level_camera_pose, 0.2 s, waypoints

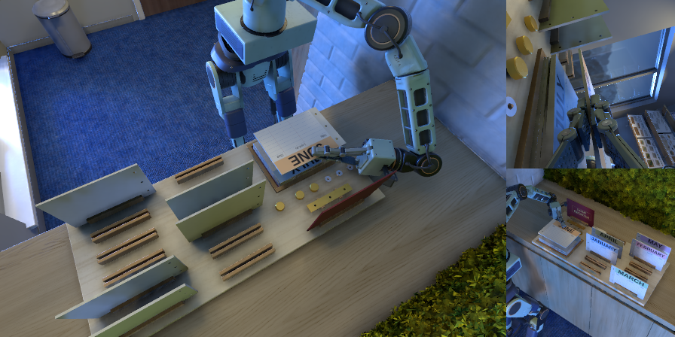R 192 596 384, -100 -1 8, 1 -100 0, 3. Base. Camera 687, 2 87 49, 100 -3 0
R548649346400499508501400500003 B500500500

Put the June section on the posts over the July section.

R548650346400500507500400500000 B500499500
